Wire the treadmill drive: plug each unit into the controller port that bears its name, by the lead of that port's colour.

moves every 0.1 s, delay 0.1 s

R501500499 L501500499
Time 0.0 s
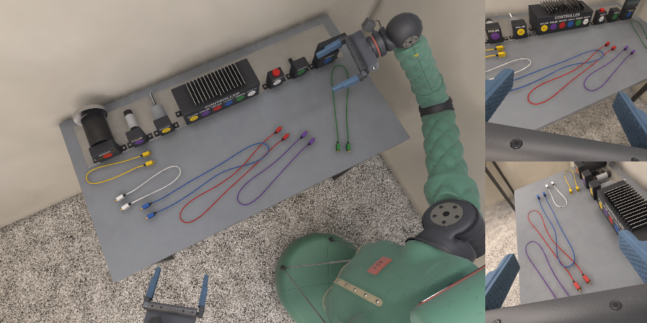C575 R559699368416547471470506595110e685770374 L463709230511544589599505485110e466783104

R501499499 L501499499
R501496499e499496500 L501496499e500496501
R501491499e499491500 L500491499e500491501
R501486499e499486500 L500486499e500486500
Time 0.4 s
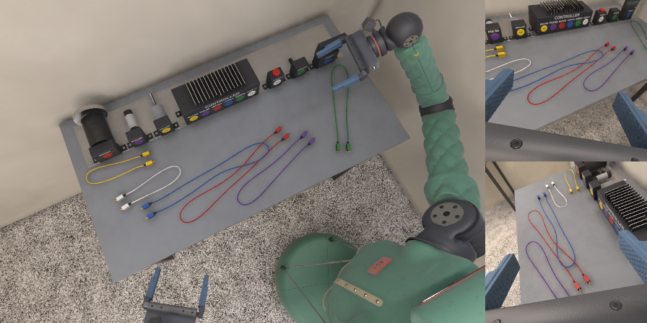C575 R559697368416547471470506595110e685768374 L463707230511544589599505485110e466781104

R501483499e499483500 L501483499e500483500
R501479499e499479501 L501480499e500479500
R501475499e499476502 L501476499e498475500
R501473499e498474503 L501473499e496473501
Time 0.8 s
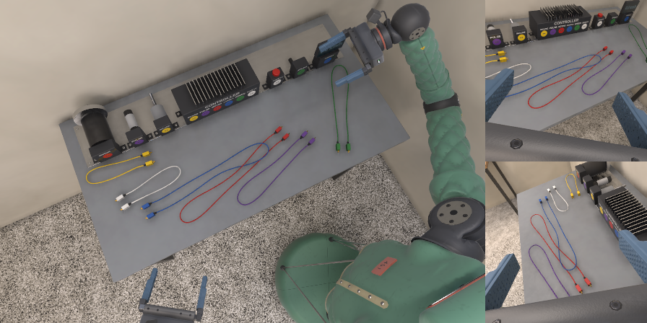C575 R559689368416547471470506595110e684759375 L463699230511544589599505485110e466772103

R500476500e498476502 L501475499e497475501
R500479500e499479500 L501478499e499478501
R501480499e499480500 L501480499e501480500
R501478499e499479500 L501479499e500479500
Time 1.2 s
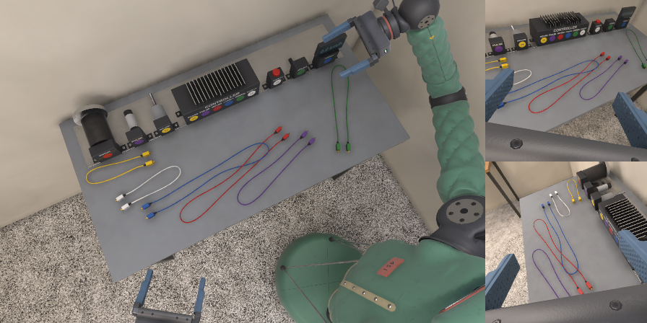C575 R558679368416547471470506595110e684750375 L463689230511544589599505485110e465763104

R501477499e499478500 L501478499e500478500
R501478499e499478500 L501478499e500477500
R501477499e499477500 L500477499e499476500
R501479499e499479500 L500479499e500478501
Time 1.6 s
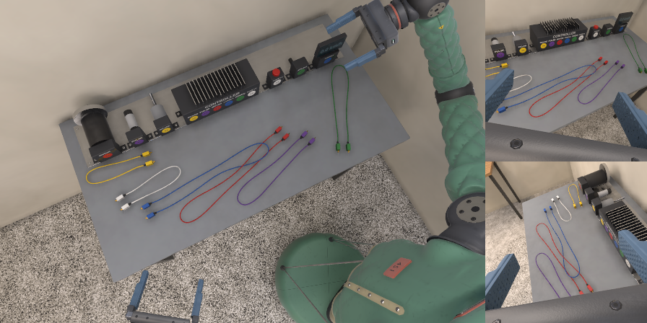C575 R559670368416547471470506595110e684741375 L463680230511544589599505485110e465753103

R501479499e499479500 L501479499e500479501
R501478499e499478500 L501478499e499478501
R501479499e499479500 L501479499e499479500
R501479499e499479500 L501479499e500478500
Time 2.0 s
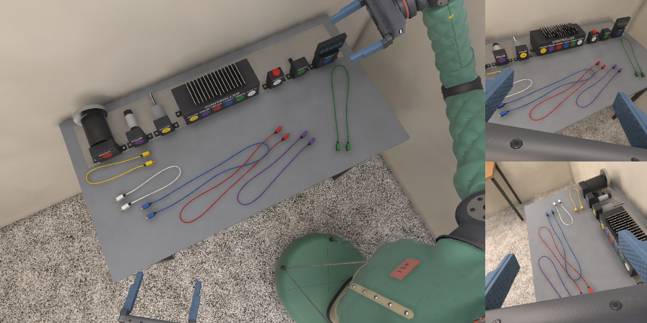C575 R559661368416547471470506595110e684732375 L463671230511544589599505485110e465744104

R501478499e499478500 L501478499e500478500
R501477499e499477501 L501478499e499477501
R501478499e499478501 L501478499e499478501
R501481499e499481499 L501481499e501481501
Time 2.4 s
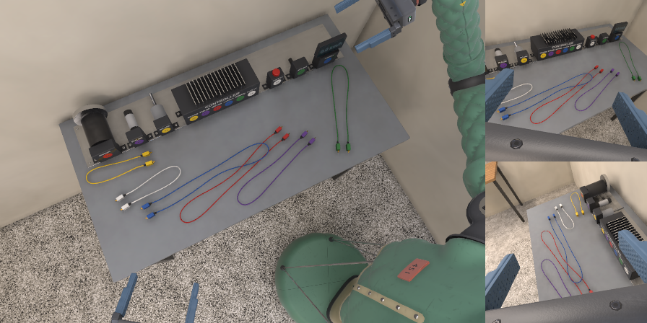C575 R559652368416547471470506595110e684723375 L463662230511545589599505485110e465735103

R501478499e499479500 L501478499e500478501
R501478499e499478500 L501478499e500478500
R501477499e499477501 L501477499e499477500
R501479499e499479500 L501479499e500479500
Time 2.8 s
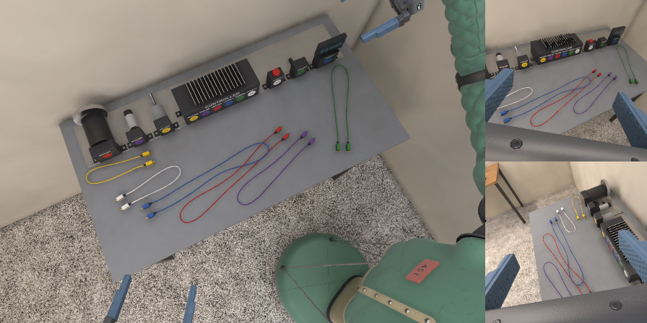C575 R558643368416547471470506595110e684713375 L463652230511544589599505485110e465726104

R501479499e499479500 L501479499e500478500
R501479499e499479500 L501479499e500479500
R501478499e499478500 L501479499e500478501
R501480499e499479500 L501480499e501479501
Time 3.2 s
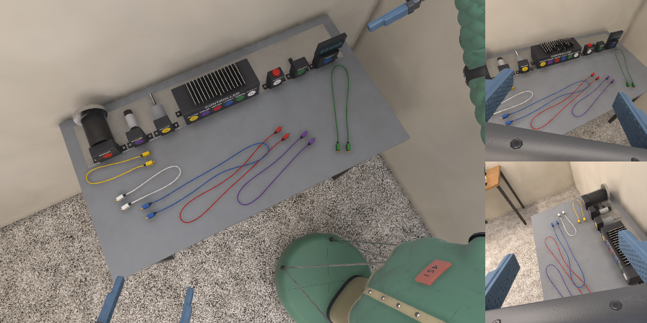C575 R558634368416547471470506595110e684705375 L463644230511544589599505485110e465718104

R501482498e500481498 L501482499e502481500
R501486498e500485498 L501486499e503485500
R501489499e500489499 L501490499e502489501
L500495499
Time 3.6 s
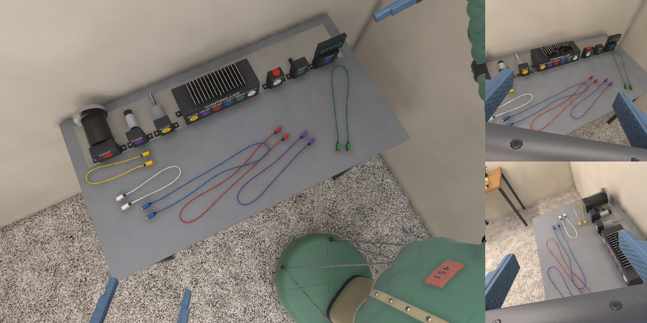C575 R559628368416547471470506595110e685698374 L463638230511545589599505485110e467711103

L500498499
hold
hold
hold
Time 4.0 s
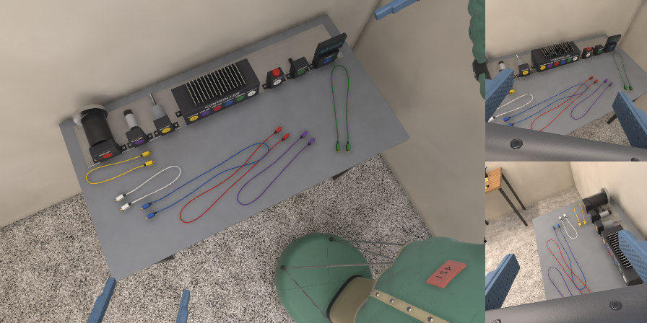C575 R558627368416547471470506595110e685698374 L463637230511544589599505485110e466711104

B500501499
B502506495
B506515488
B511525480
B516535472
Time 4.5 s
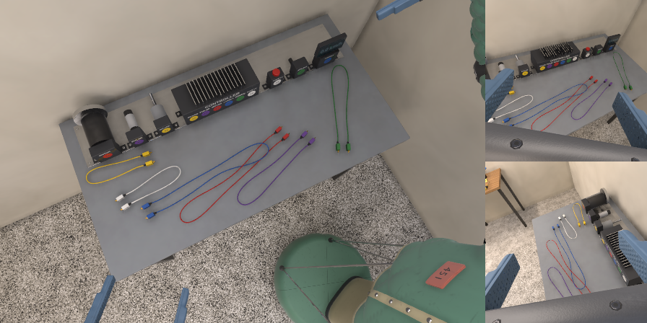C575 R559627368416547473473506596110e685698369 L460637232513545589598505483110e458711106

B520543465
R500499498 B523550459
L500501498 B524554456
B527558452
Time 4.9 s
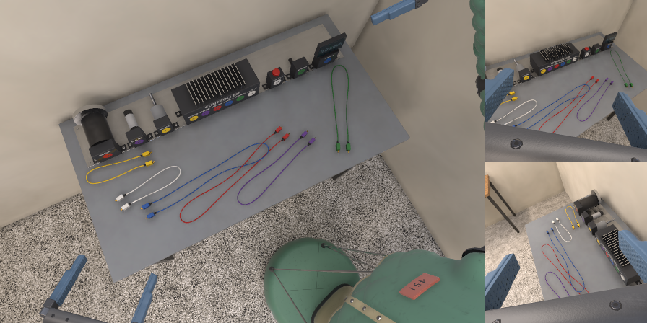C575 R557627365413547482483506598110e683698352 L445637240522545587596505473110e428711116

B527558452
B527559452
B526557454
B523550459
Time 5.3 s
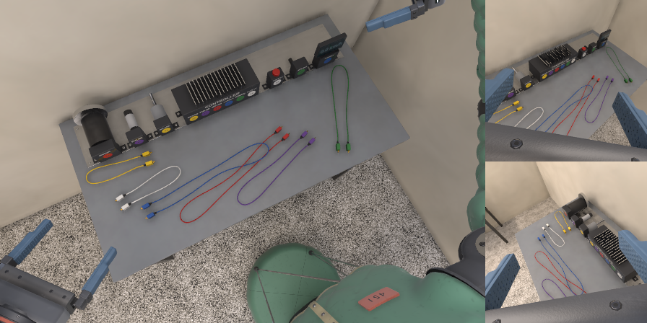C575 R556627361412547494496506600110e679698332 L427637253534544583592505460110e395711132

B520545463
B515536471
B512527478
B507516487
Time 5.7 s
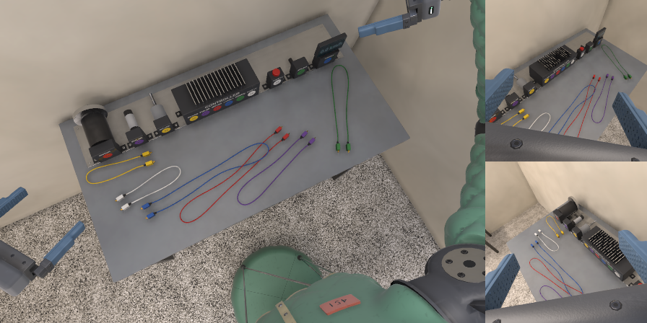C575 R554627358412547503506506600110e675698319 L416637263542544579587505451110e374711145

hold
hold
hold
hold
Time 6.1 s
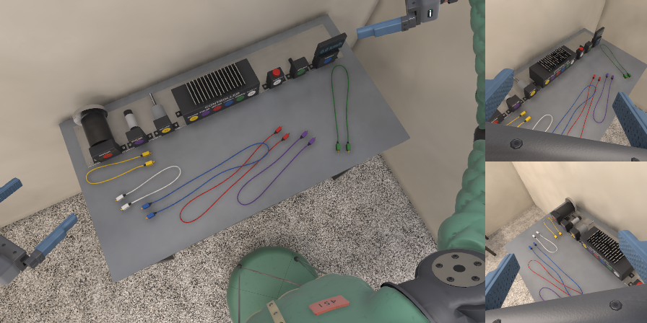C575 R555627358412547504507506600110e674698318 L415637265543544579587505450110e372711146

hold
hold
hold
hold
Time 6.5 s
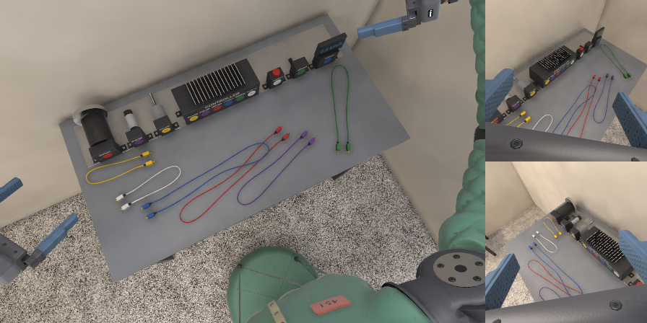C575 R554627358412547504507506600110e674698318 L415637265543544579587505450110e372711146

hold
R499500498
R496500498500499502500e498501501
R492499496501497503500e498501501
R488499495501496505500e497501502
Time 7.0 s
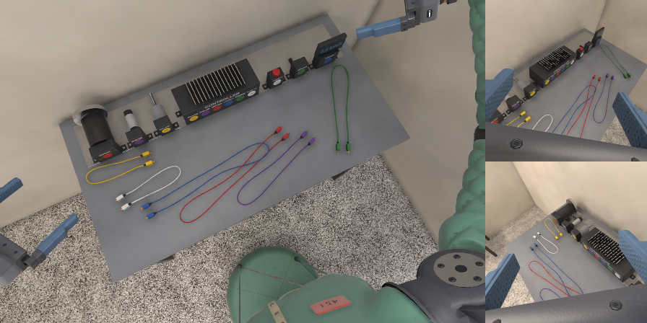C575 R553627358411545502505506600110e674698318 L415637265543544579587505450110e372711146

R484498494501495506500e496501503
R481498493501494508500e495501503
R479496492501493509500e495502503
R476496490501493511500e494502503
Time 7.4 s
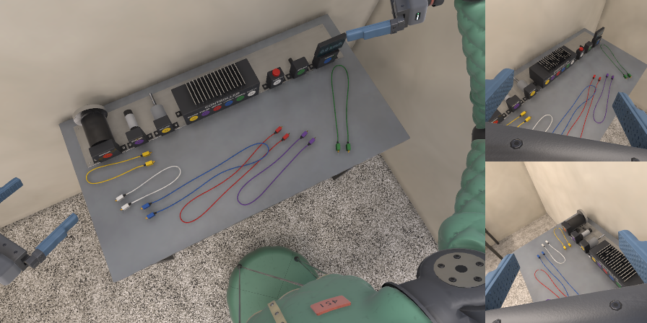C575 R545626355407536495497505600110e673698319 L415637265543544579587505450110e372711146

R473495490501493513500e494503503
R471494489500493514500e492504504
R470494490499493515500e492504504
R470493491499494516500e492504504
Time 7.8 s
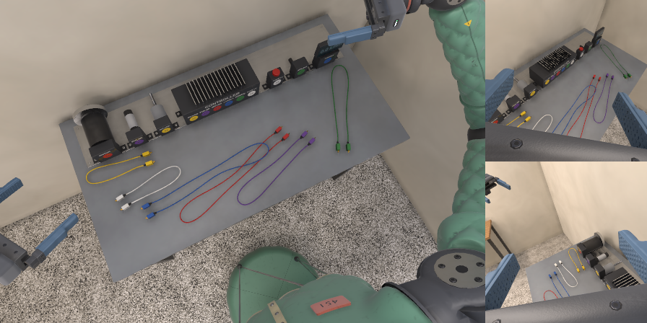C575 R533624351403518485486503599110e670699320 L415637265543544579587505450110e372711146

R470493492499496518500e491505504
R470493494498497519500e492506504
R472494497496499518500e491505504
R472496500495501518500e491505504
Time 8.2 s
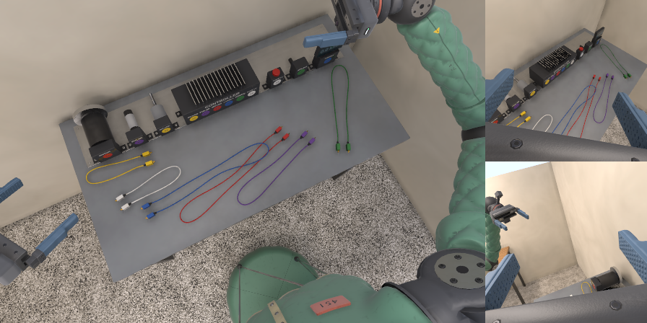C575 R521621349402492481481503598110e668700322 L415637265543544579587505450110e372711146

R473499503494503518500e490506504
R474502508493506517500e490506504
R475506512491508515500e490506504
R475512515490511513500e490506504
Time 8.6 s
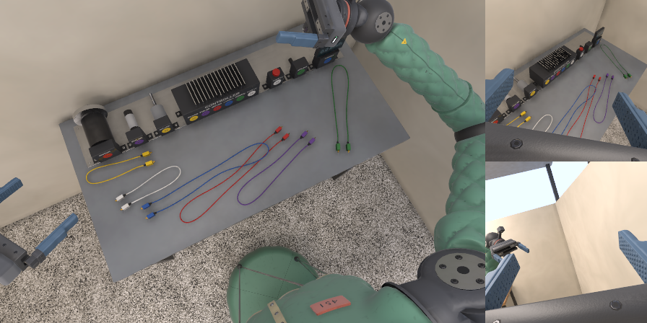C575 R509621352406468490486510599110e664702323 L415637265543544579587505450110e372711146

R476519518489513511500e490506504
R477526521488515508500e490505504
R479533523488516504500e490505504
R480540523488517501500e491504504
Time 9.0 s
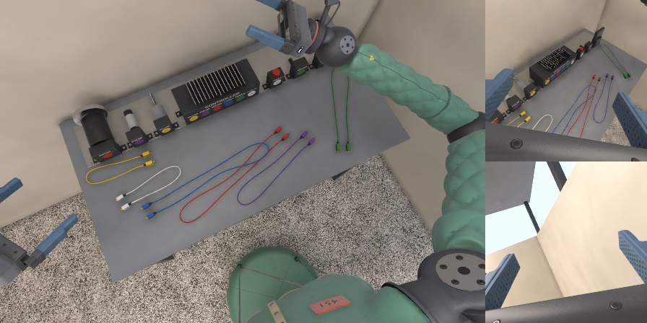C575 R499631360411457514503524597110e660705324 L415637265543544579587505450110e372711146

R480552524486519498500e490504504
R483557521487519495500e491503504
R486562517487519491500e491503504
R489566513487518488500e492502505
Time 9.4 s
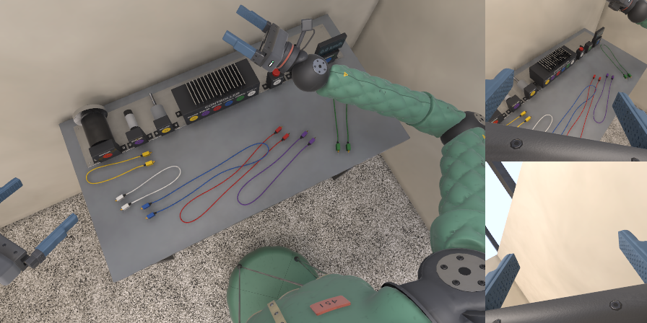C575 R491653369416469544530540586110e656707325 L415637265543544579587505450110e372711146

R492571509488517485500e492501505
R496572505489516483500e492501504
R499572501489514481500e492501504
R502571496489512480500
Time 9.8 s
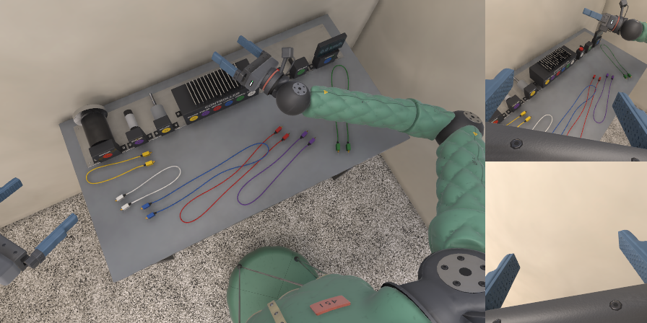C575 R489683372424496565558542570110e653708326 L415637265543544579587505450110e372711146

R506571492490511479500
R509567488491510479500
R511561486491508480500
R513555485492507480500
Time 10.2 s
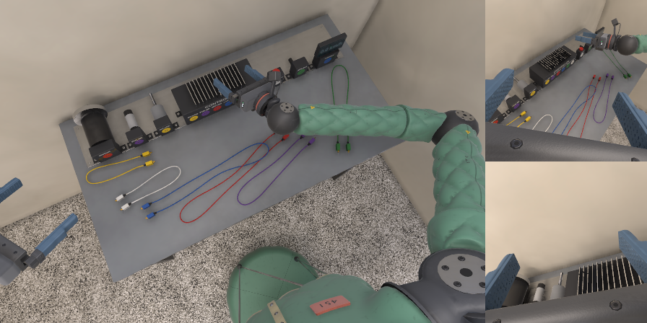C575 R492711368437526574578530556110e651709327 L415637265543544579587505450110e372711146

R515551484493506481500
R515544484494504482500e495499503
R515540484494503484500e495498504
R514533486495502486500
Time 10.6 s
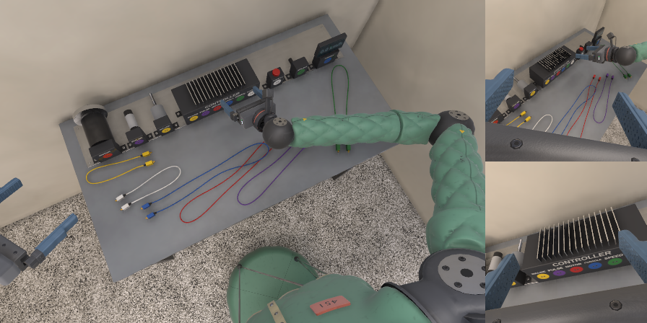C575 R497729362452546574587512549110e649709328 L415637265543544579587505450110e372711146

R512528487495502488500
R510520490496502490500
R508516491497501493500
R506510494499500495500
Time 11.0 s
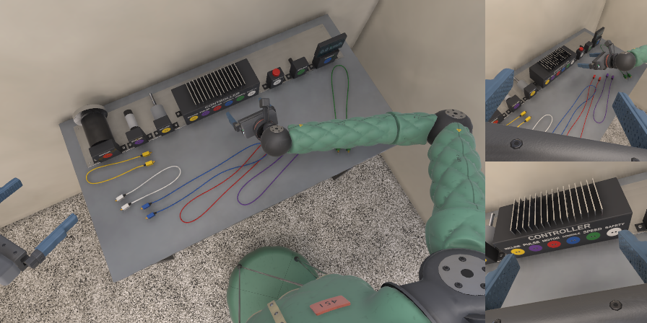C575 R502739357461556573589502546110e648710328 L415637265543544579587505450110e372711146

R504505497
hold
hold
hold
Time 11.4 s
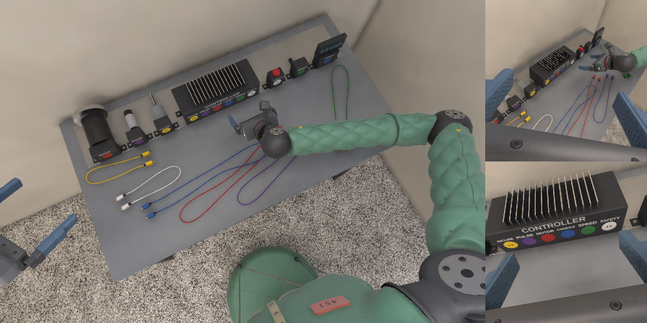C575 R502740357462557573589500547110e648710328 L415637265543544579587505450110e372711146

R494504493497501502460 L502508502499501501460
R486508485495501505460 L502517506497503502460
R475515474492500509460 L502532512494505504460
R468519466490500513460 L503543517492506505460
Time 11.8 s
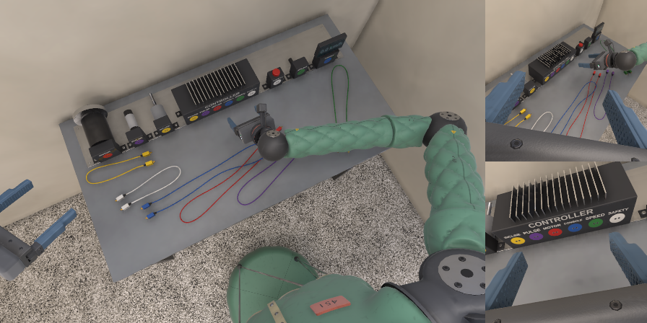C575 R497743351459559569589509546070e645715327 L415644268544549575585505447070e372711146

R462522461488500515461 L504551519490508506460
R461523458487499516500 L503555520490508507470e499497507
R461522459488499515500 L502554521490508508500e498499511
R460523458488499516500 L503556522490508508500e498501515
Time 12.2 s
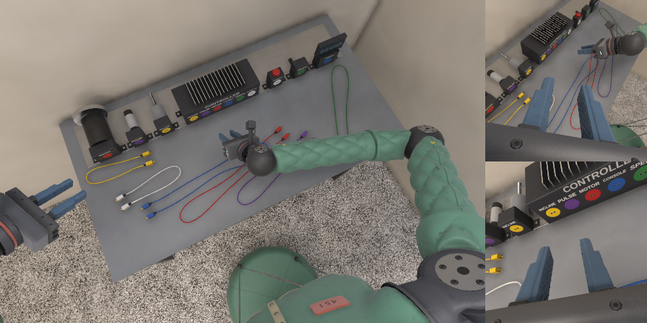C575 R481752335446561558584535542031e635728320 L415665277547563562578504437028e372711147

R459522458488498516500 L503555521490509509500e498501518
R461521459488498516500 L503554520491509509500e500504520
R461521459488497516500 L503554521491508509500e501506523
R465520463489497515500 L502553521492508509500e502508525
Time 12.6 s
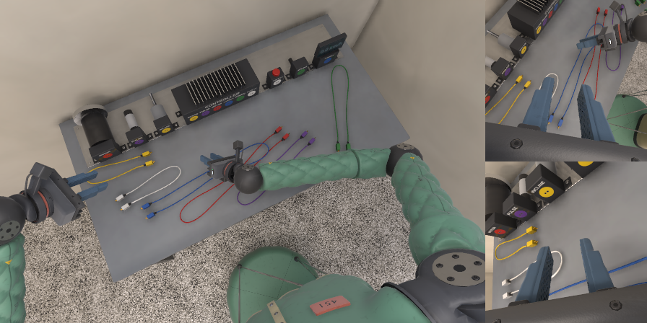C575 R465761317432557546573559535031e626742309 L416688286546576546569503427028e371712155

R472515470492498512500 L502554521492508510500e504509527
R481510479494499508500 L502554521492509510500
R491505490497499504500 L502553521492508510500
L501554522493508511500
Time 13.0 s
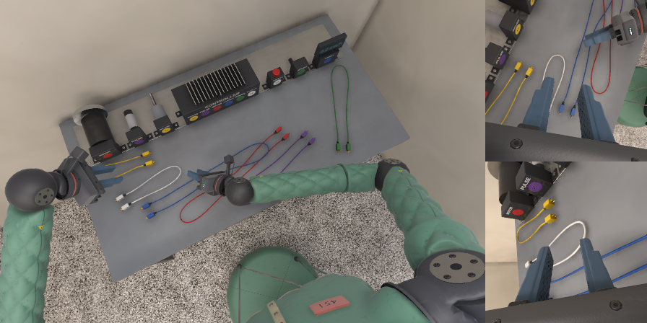C575 R456766308424552539564570530031e622749302 L415711295540586531559502419028e373716165

R502500499 L501553522493508511500
R502500499 L501554522493509511500e510512530
L501552521494509511500e511513530
L501554522494509511500e512512530
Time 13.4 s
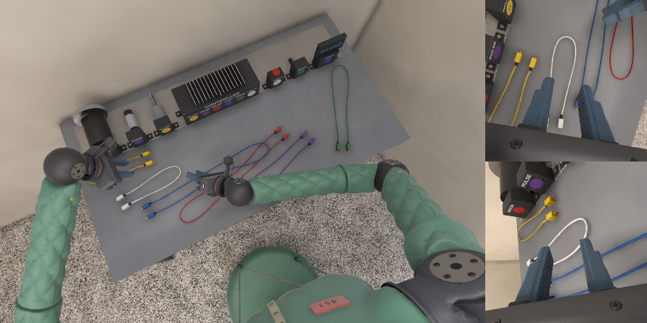C575 R456766308424552539564570531031e622749302 L415733304530594518548501412028e376720177

L500552522495508511500e511510529
L500551522495508512500e511508529
L500553522496509512500e512509529
L500552523496509512500e513508530
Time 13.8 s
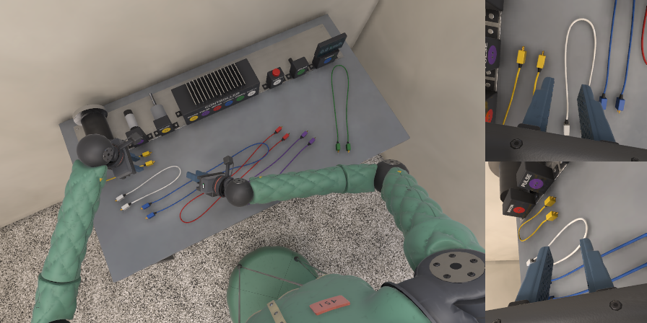C575 R456766308424552539564570531031e622749302 L414755314517598507536500407028e380724189

L500549521496508512500e513508528
L500545519497508511500e513507527
L500535515498506508500
L500522510499504505500
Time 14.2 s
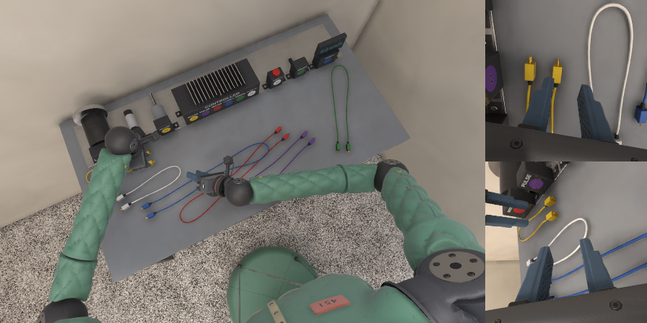C575 R456766308424552539564570531031e622749302 L414773322503600500526499403028e385726199

L500510505500502503500
hold
hold
hold
hold
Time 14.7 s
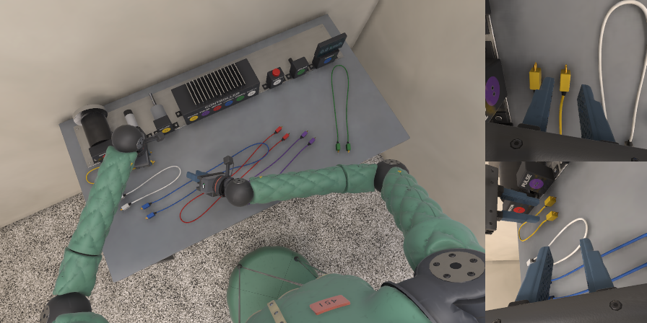C575 R456766308424552539564570531031e622749302 L414776323500600500524500403028e385727201

hold
L501500499
hold
hold
L501500499
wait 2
L501506499500495500500
L500514500500491501500
L501522500500490501500
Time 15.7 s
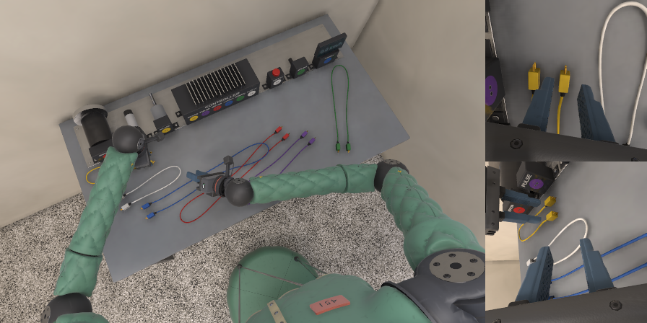C575 R456766308424552539564570531031e622749302 L413779323500600500530500405028e386728201

L501525500501492500500
L501523499501495500500
L500517499
L501508500
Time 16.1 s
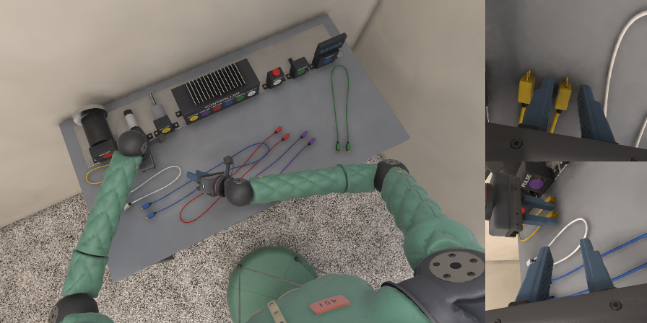C575 R456766308424552539564570531031e622749302 L414788323500600500538500407028e389731200

hold
hold
L500500499500500500472
hold
hold
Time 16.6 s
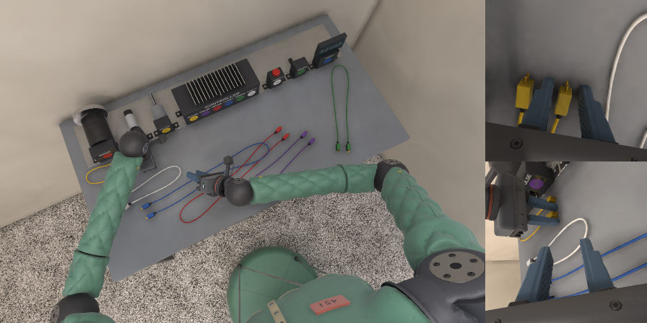C575 R456766308424552539564570531031e622749302 L413789323500600500538500407015e389731200

hold
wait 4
L501495499e503501502
L501489499
L503483499499498500500
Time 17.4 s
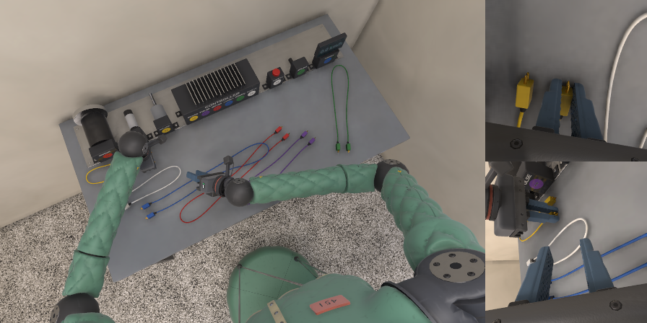C575 R456766308424552539564570531031e622749302 L413787323500600500538500407012e389731200

L504481498497494499500
L508484497495489498500
L511490496494486497500
L513494496493483496500
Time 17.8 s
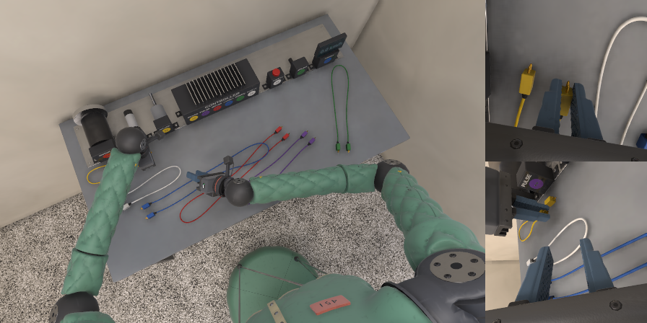C575 R456766308424552539564570531031e622749302 L415781323502600496547495412012e390731202

L513496496493483495500
L513497496493482495500
L514497495493482495500e503500508
L515497496493482494500e497495507
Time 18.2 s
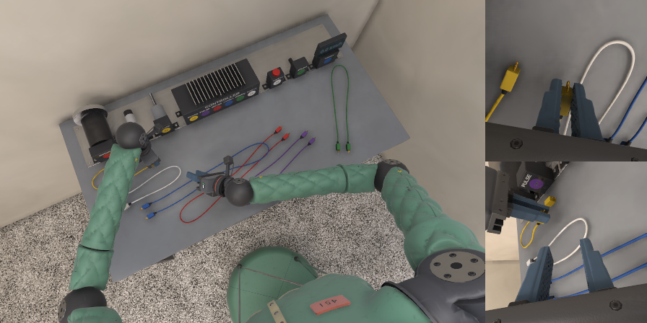C575 R456766308424552539564570531031e622749302 L421779321512599488567483428012e393733204

L513496496494482494500e493491505
L514496496494481493500e498498502
L514495497495481492500
L515496497496482492500
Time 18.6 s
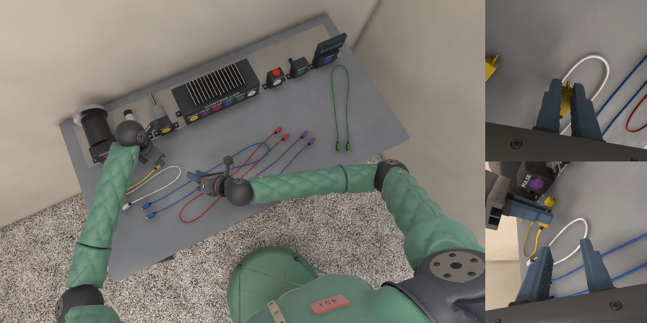C575 R456766308424552539564570531031e622749302 L426777320524596484581471449012e392733205

L515496497496482492500
L515496498497482492500
L514496498497482492500
L514496498498482492500
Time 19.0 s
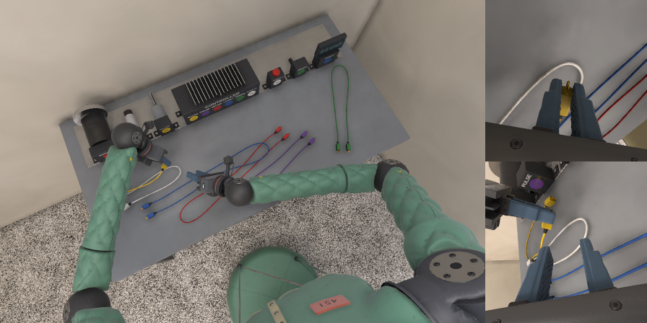C575 R456766308424552539564570531031e622749302 L432776320539591488587459473012e396737201

L514496498498482491500
L514496499499482491500
L514496500499482491500e515516485
L514496499500482491500e516517483
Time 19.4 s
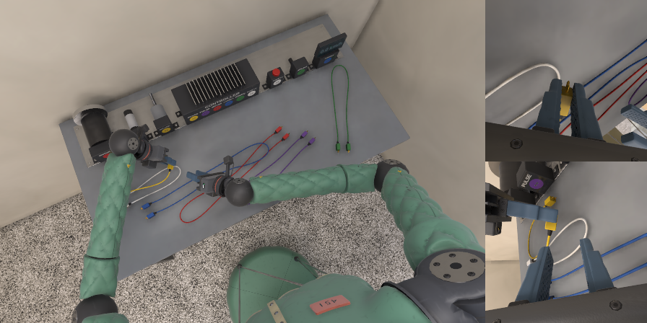C575 R456766308424552539564570531031e622749302 L437774319552585498585448496012e400743195

L515495500500481491500e516517482
L513495500501482492500e515516481
L513496500502482491500
L512496500502482492500
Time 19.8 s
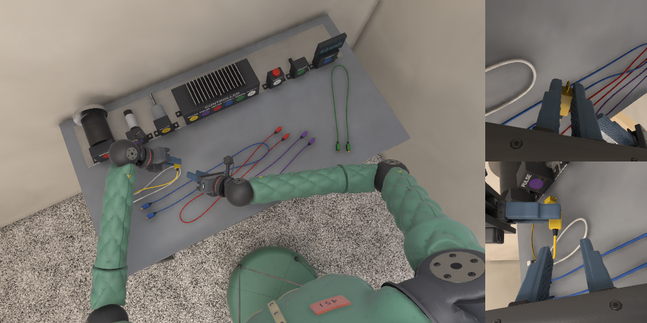C575 R456766308424552539564570531031e622749302 L443772320561578513576438517012e407750187

L512496500502483492500
L509496500502487494500
L506498500502492496500
hold
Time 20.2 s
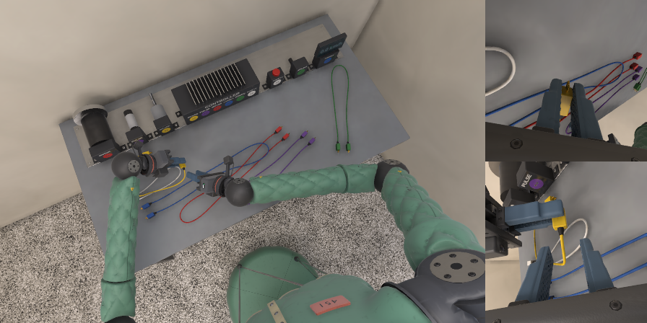C575 R456766308424552539564570531031e622749302 L447770320564571529565430530012e412754180

hold
hold
R496502504
R491505509
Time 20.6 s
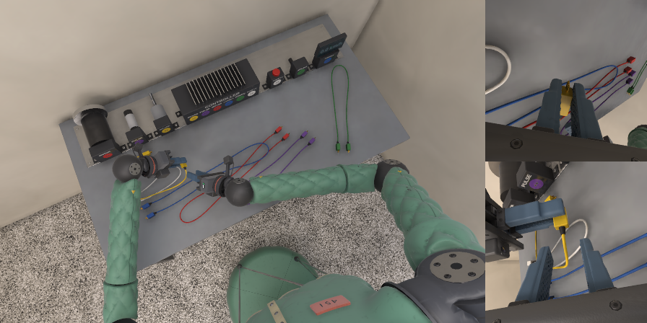C575 R455766308424552539564570531031e621749302 L447770320564571531563429531012e413755180

R485507514
R483508515501500501500
R484507515
R488506511
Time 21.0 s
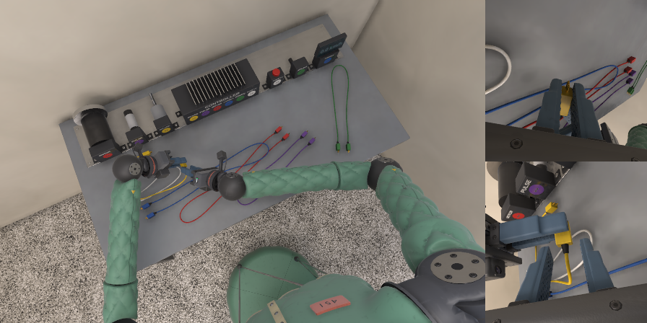C575 R449769314424551539563571531031e615749303 L447770320564571530563429531012e413755180

R494503506
hold
hold
R501499499500500500469
hold
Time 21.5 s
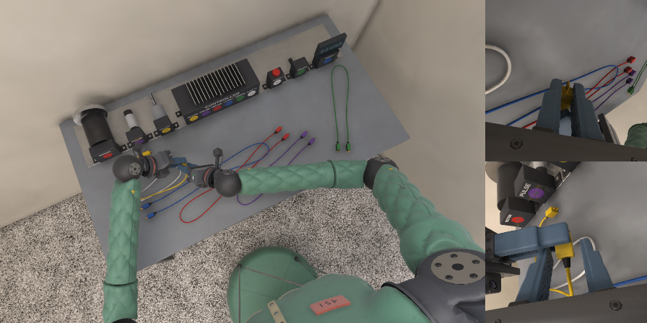C575 R447770316424551539563571531031e614749304 L447770320564571530563429531012e413755180

hold
hold
hold
hold
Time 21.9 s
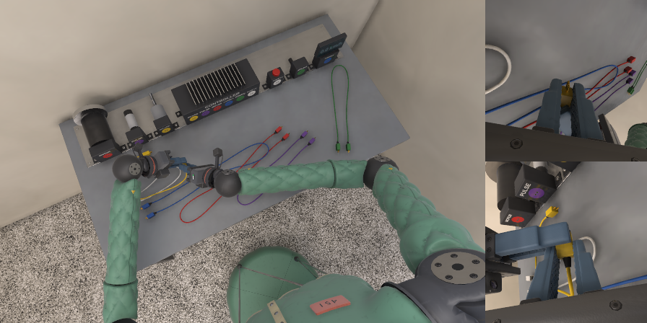C575 R447770316424551539563571531017e614749304 L447770320564571530563429531012e413755180

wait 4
R501500499
hold
hold
L501500500500499500516
hold
hold
R501500499
L498497498
